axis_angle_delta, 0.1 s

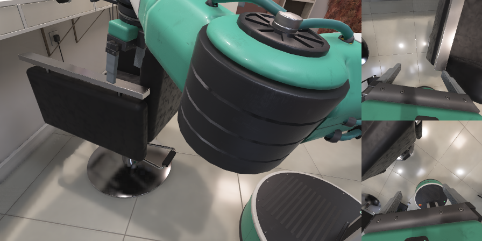R 574 63 981, 0 0 -100, 0 -100 0, 110. L 555 565 826, 18 11 -98, 51 -86 0, 110. Camera 93 778 1037, 60 -55 -59, -62 -78 10

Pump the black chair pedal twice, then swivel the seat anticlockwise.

right position: 0.0 0.0 0.0; rotation: 0.89 -0.33 -0.32 0.1
left position: 4.6 2.5 0.0; rotation: 0.15 -0.02 -0.99 0.4
